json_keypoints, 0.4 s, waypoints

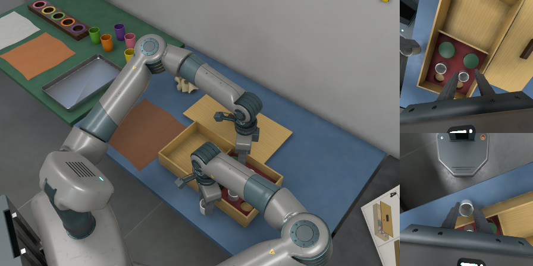R 412 33 70, 0 0 -100, 16 99 0, 41. L 595 108 109, 2 -1 -100, 60 80 0, 50. Base. Camera 118 -486 1153, 30 56 -77, 88 -48 -1
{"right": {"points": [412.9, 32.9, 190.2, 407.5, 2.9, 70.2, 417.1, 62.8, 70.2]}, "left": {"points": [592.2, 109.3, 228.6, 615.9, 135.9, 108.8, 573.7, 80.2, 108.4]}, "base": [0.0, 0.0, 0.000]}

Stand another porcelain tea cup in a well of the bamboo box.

{"right": {"points": [454.4, 19.5, 261.8, 445.1, -5.7, 141.9, 463.5, 43.7, 141.7]}, "left": {"points": [527.9, 212.3, 230.6, 556.4, 238.3, 111.7, 519.7, 178.9, 110.4]}, "base": [-0.1, 0.0, 0.000]}
